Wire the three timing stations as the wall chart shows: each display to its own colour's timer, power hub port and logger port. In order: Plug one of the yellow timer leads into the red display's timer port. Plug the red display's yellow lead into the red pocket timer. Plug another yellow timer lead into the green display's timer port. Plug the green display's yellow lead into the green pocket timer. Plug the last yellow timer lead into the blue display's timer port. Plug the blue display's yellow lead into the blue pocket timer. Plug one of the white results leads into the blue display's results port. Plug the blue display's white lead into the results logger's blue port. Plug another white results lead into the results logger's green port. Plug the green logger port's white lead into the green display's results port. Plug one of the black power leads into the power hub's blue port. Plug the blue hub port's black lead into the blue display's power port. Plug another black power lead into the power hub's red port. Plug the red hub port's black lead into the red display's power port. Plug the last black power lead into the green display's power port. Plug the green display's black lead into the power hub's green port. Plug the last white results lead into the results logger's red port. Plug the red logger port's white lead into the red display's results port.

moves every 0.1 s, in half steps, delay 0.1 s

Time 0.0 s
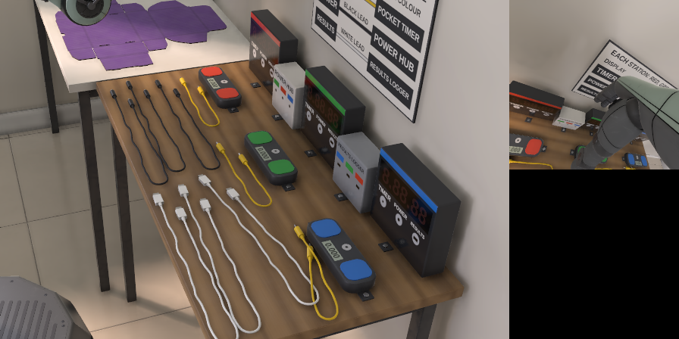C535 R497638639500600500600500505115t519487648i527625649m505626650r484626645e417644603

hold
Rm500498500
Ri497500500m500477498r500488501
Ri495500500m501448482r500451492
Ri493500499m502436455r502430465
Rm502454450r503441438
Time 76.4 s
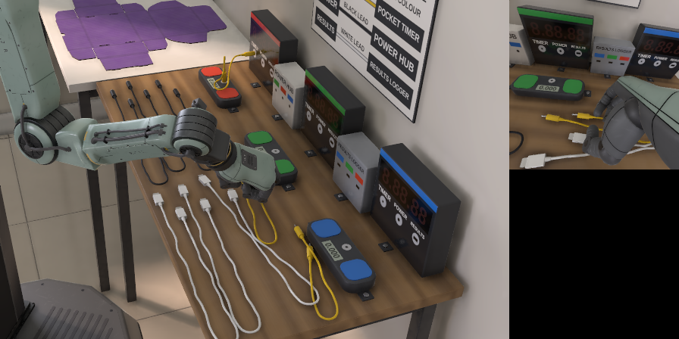C535 R504723549488590542599509509009t522536629i523577631m508552590r486548580e406695552

R524526528494478500500
R525534531492476499500
R516534521494484498500
R506528507
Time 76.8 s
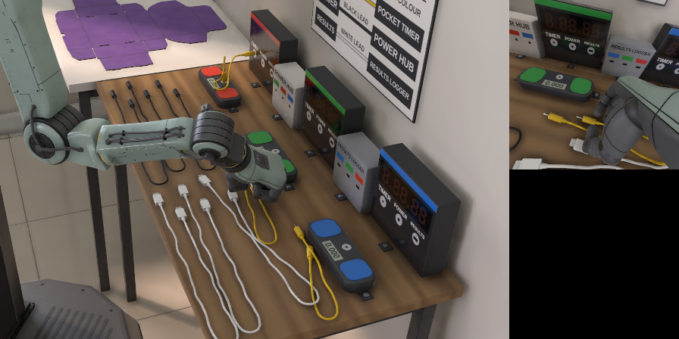C535 R508730555482592535596510525009t522536629i523577631m508552590r486548580e411694551

R502516501
R500506500
R500504500500500500500
Rt500501500i500498500
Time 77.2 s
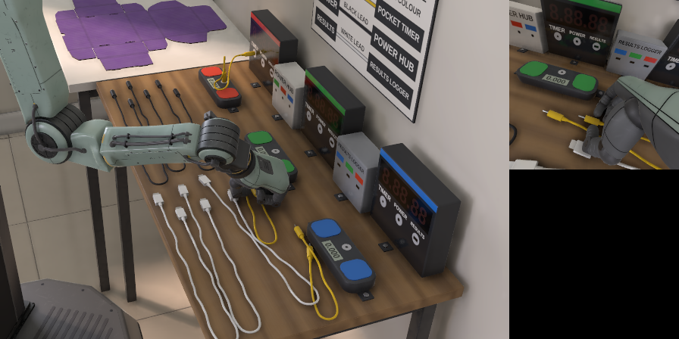C535 R509733555482592535596509526009t522536629i524576630m508552590r486548580e411694551

Rt500504500i501495500
hold
Rt500504500i501495500
Ri500495500
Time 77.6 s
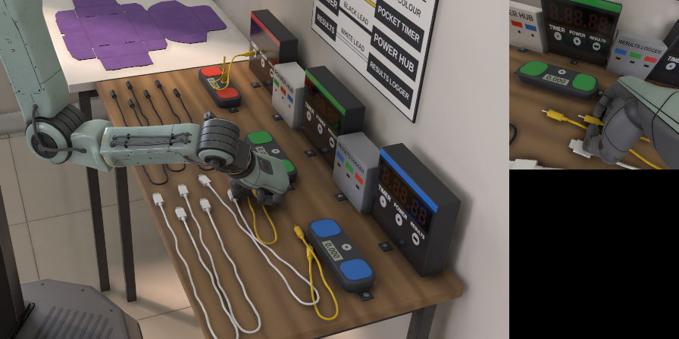C535 R509733555482592535596509526004t523539629i525571630m508552590r486548580e411694551

Rt499498500i500495500
Rt499497500i500495500
R500502500i500495500
Ri500495500
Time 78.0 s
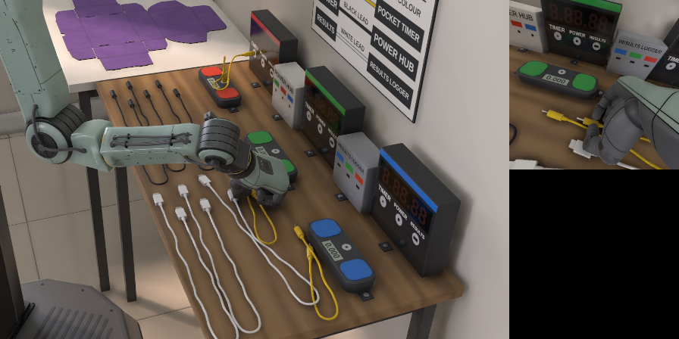C535 R509733555482592534596509526002t523538628i525565631m508552590r486548580e411694551

Ri501495500
Rt500503499i501497498m500500499r500500499
Rt500505499i501497498m500500497r500500497
Ri500497498m500500496r500500497
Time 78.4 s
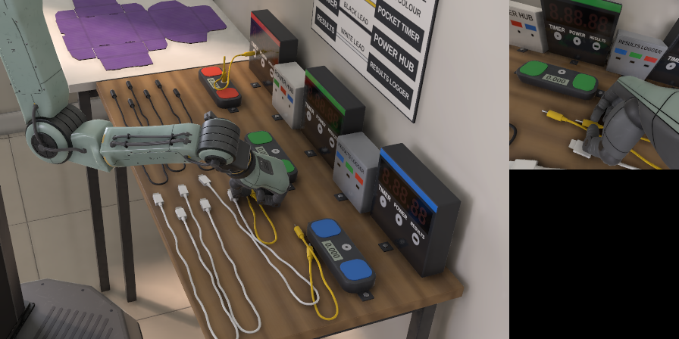C535 R509733555482592534596509526000t523538628i526563631m508552589r486548579e411694551

R500494500t500506499i500495498m500500496r500500496
R502486501t500507498i501494497m500500496
R502478501t500508497i501493496m500500496r500501497
R500474500m500500496r500500497
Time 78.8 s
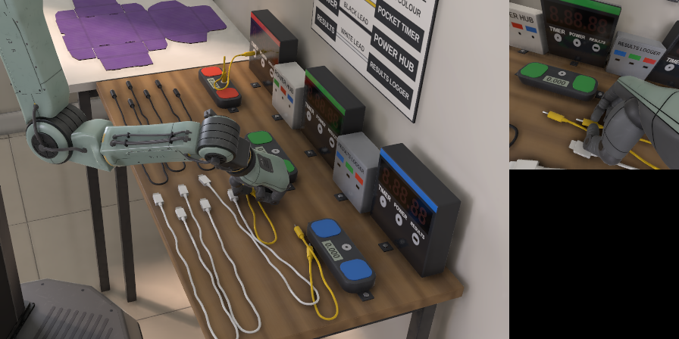C535 R509730555482592534596509526000t523539629i525563631m508552583r486549574e411694551

R498484499t500506498i501494497m500500496r500501497
R500496500m500500496r500501497
Rm500500497r500501497
Ri501494496m500501497r500501497
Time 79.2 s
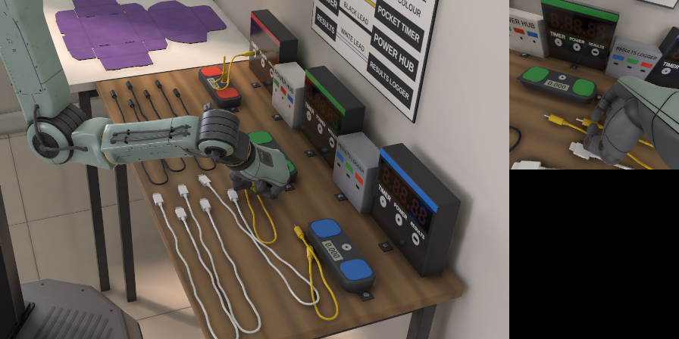C535 R509728555482592535596509526000t523539629i525563632m508552578r486550570e412694551

R500496500t500507497i501493495r500501498
R499480502500502500500t501512495i503489493m500501500
R502464507500508500500i503488493
R507462528500524500500t501513494i503487492
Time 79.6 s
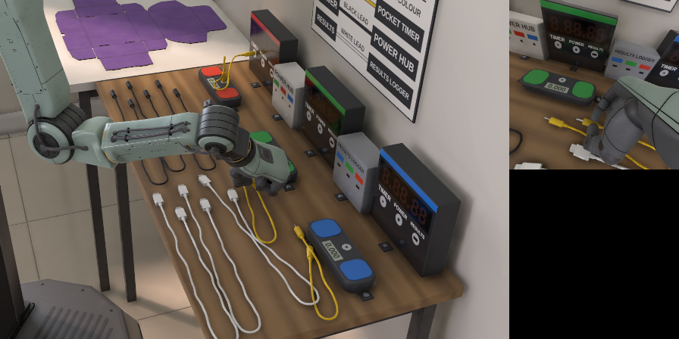C535 R509724556483592535597509523000t523539629i525563632m508554577r486551569e412694551

R510468548499540502500t501513494
R511476557499548502500t501514494i503486491r500500501
R512482560499552502500t501514493m500500501
R514484559499552502500t501515493i503485490m500500502r500500502
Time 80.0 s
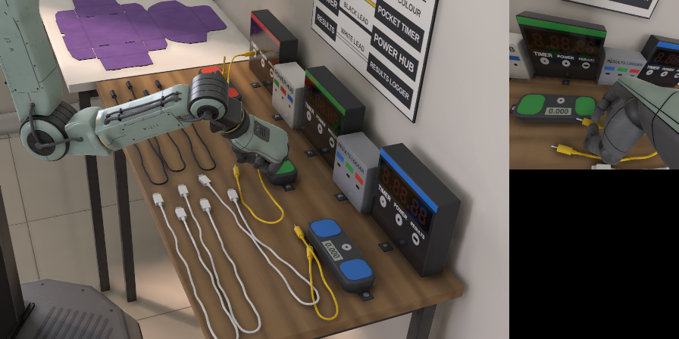C535 R512718568495592538599511488000t523540629i525563632m508554578r486551569e405695556

R514484559500550500500t501515492
R512484558500550500500t501516492i503484489m500499502r500499502
R512484558500552500500
R514482561500552500500t501517491i503483488
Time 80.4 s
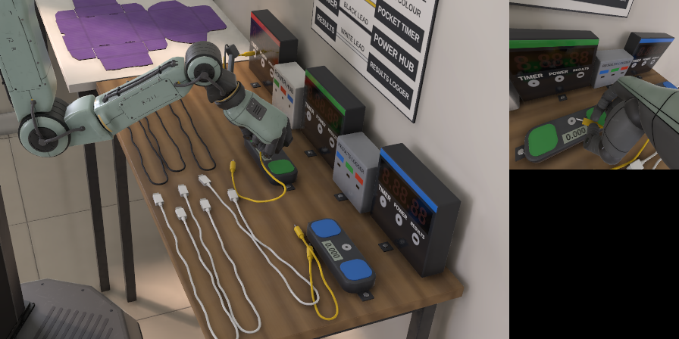C535 R516715581510593537586511450000t523540629i525563632m508553580r486550571e404696560

R514482561499552502500
R516482566501554503500t502518490i504482487
R516482570501558503500
R519492569499558502500
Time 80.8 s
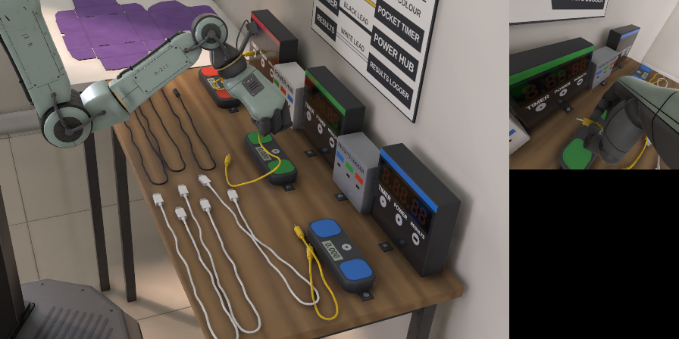C535 R519710595523593530558512419000t523540629i525563632m508553580r486550572e415693569

R523512564499550502500t502520489i504481486r500500499
R523530547501536503500
R517538523t502521489i504480485m500501499
R510532508502504501500
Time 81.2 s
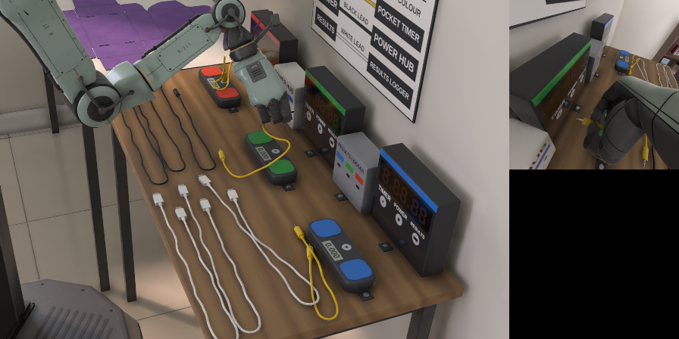C535 R524716605530593522533512406000t523540629i525563632m508553580r486550571e424689578

R502514501500500500500t502522488i504479484r500501500
Rm500500499r500501499
R500500500t502520489i504480485m500500498r500501498
Rt502516492i503484489m500500497r500501497
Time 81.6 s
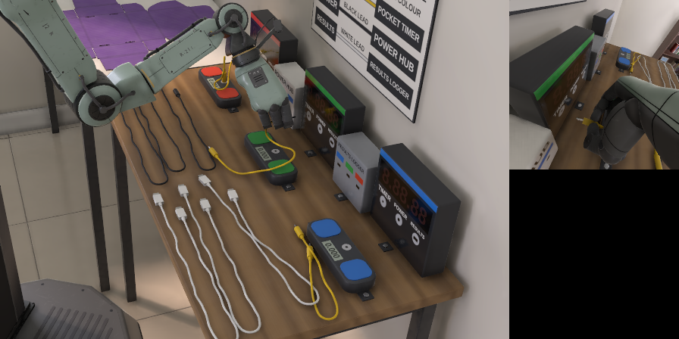C535 R525718606530593522533512406000t523540629i525563632m508553578r486551570e424689578

Rt501514493i503485490m500501497
hold
R502500501
R509500504495502496500
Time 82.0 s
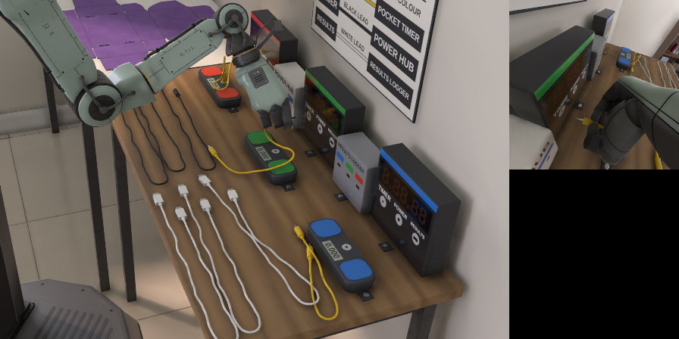C535 R525718605530593522533512406000t523540629i525563632m508554576r486552567e424689578

R517498506490504492500
R524498509486502491500
R526500510486502491500
R521500508
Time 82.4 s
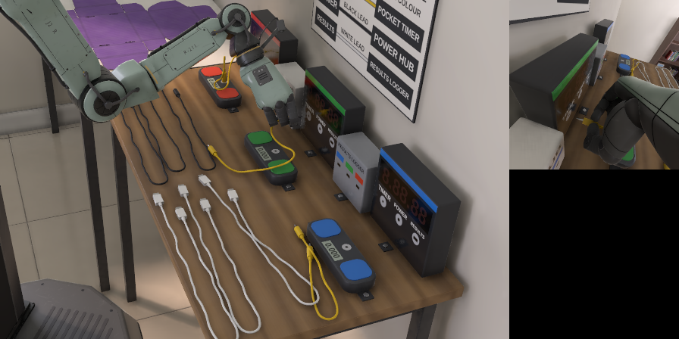C535 R530718607536593513532501405000t523540629i525563632m508554576r486552567e426687581

R517498506
R515500506
R513500505
hold
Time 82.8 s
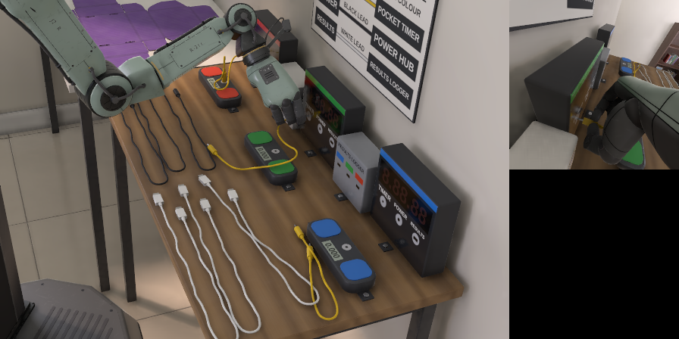C535 R533718608536592512531500405000t522540629i525563632m508554576r486552567e429686583

R504498501501500498500t502516492i504484489
Rt502519490i504481486
Rt503521488i505479484
Rt504525485i506476481
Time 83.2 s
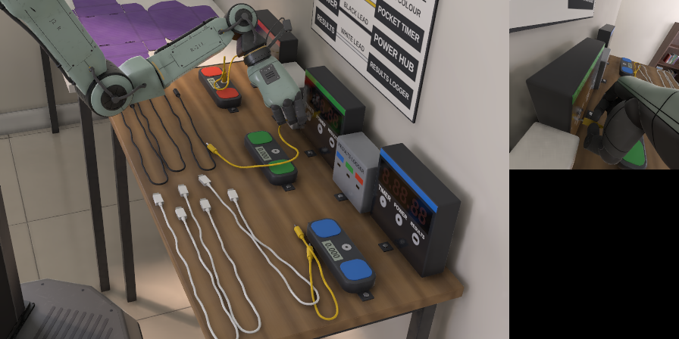C535 R533718608537592512531500405000t522540629i525563632m508554576r486552567e429686583

Rt504527483i506474478
Rt504529482i507473477
R507498503
R513496505
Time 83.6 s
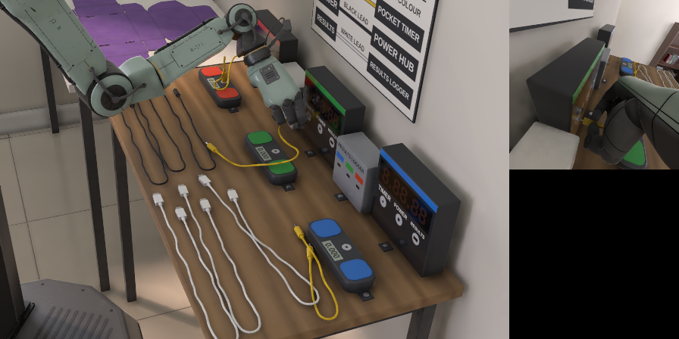C535 R534718608537592512532500405000t522541629i525563632m508554576r486552567e429686583

R519496507
R521498508500498500500
R522496508
R522498508
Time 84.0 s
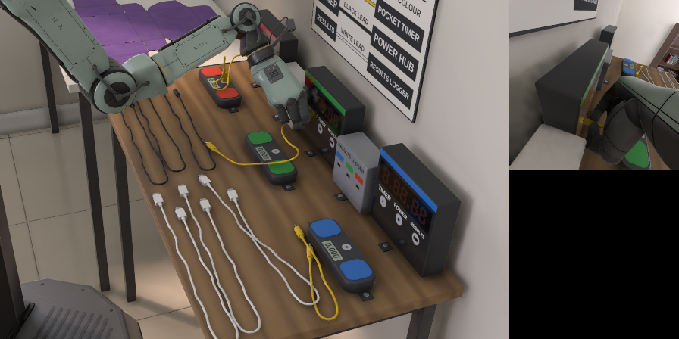C535 R536718609536592512532500405000t521541629i525564632m508554576r486552567e431684584

R519496507
hold
hold
hold
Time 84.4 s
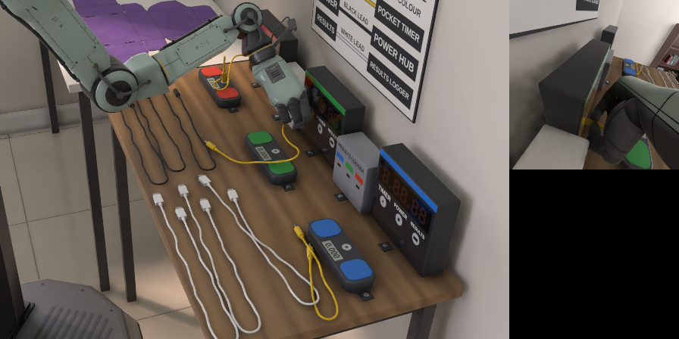C535 R536718609536592512532500405000t520541629i525564632m508554576r486552567e432684584

hold
hold
hold
hold
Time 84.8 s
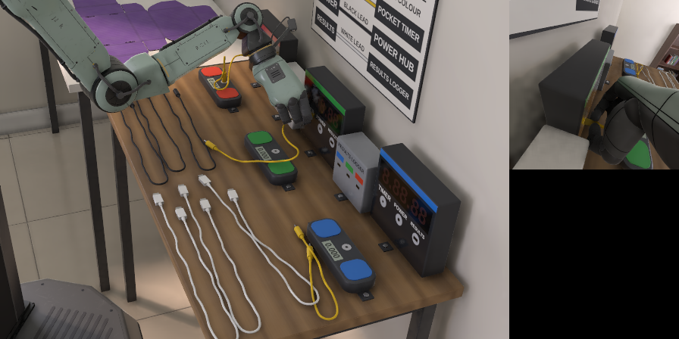C535 R536718609536592512532500405000t520541629i525564632m508554576r486552567e432684584

hold
hold
hold
hold
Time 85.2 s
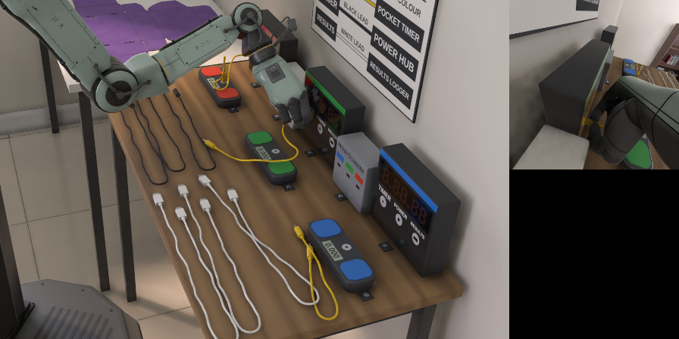C535 R536718609536592512532500405000t520541629i525564632m508554576r486552567e432684584

hold
hold
hold
hold
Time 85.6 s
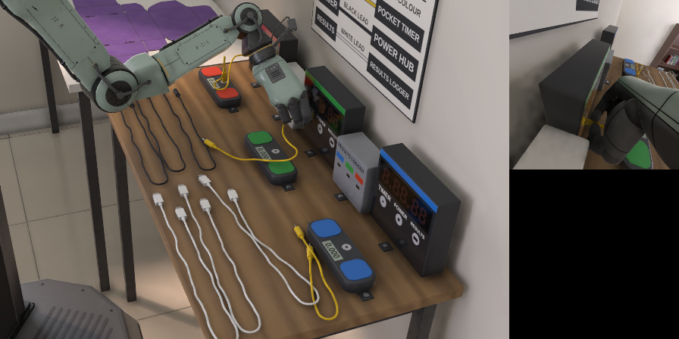C535 R536718609536592512532500405000t520541629i525564632m508554576r486552567e432684584

hold
hold
hold
hold
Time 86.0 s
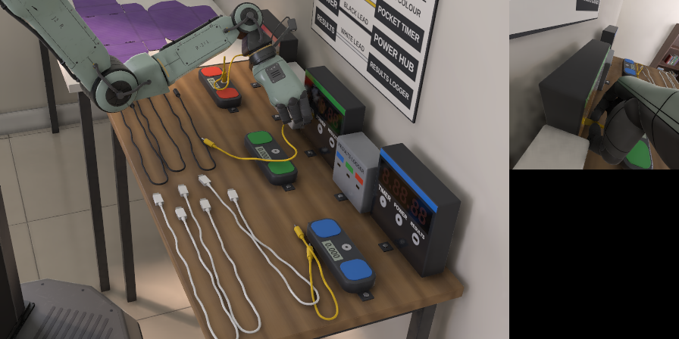C535 R536718609536592512532500405000t520541629i525564632m508554576r486552567e432684584

hold
R509496504t504518490i504481487
R502496501t501503498i501496498
R489490496500502500500t500499500i500501500
R476486491500500500500i499500500
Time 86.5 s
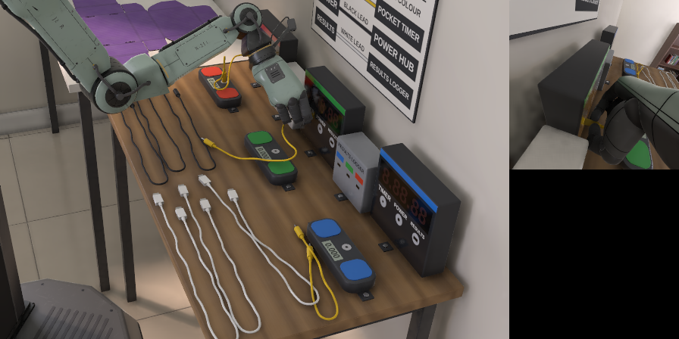C535 R536717609537592512532500405000t520540629i525564633m508554576r486552567e431685584

R463488486500490500500i500500499
R453494482501476498500i500501500m500500501r500500501
R449502481501460498500t501497500i499507499m500499506r500498505
R446510478501446498500t502494500i499510499m500499507r500497508
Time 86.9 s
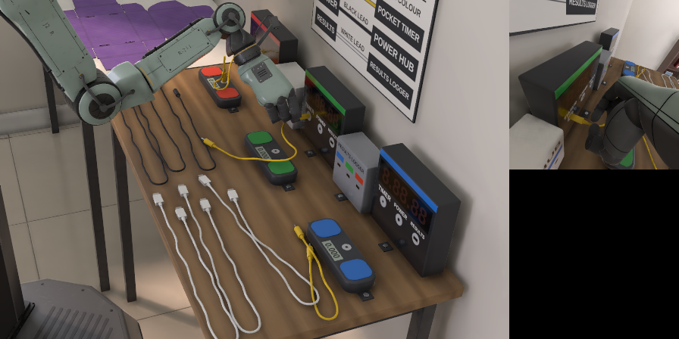C535 R526715606535592519548500413002t520540629i524566632m508554577r486551569e419691576

R443512476503438497500t502493500i499510499m500500507r500497508
R440512478505434498500t501496500i499506499m499500507r500499506
R442510478503438497500t501499500m499499506r500500504
R448510480503442497500t500502500m500500503
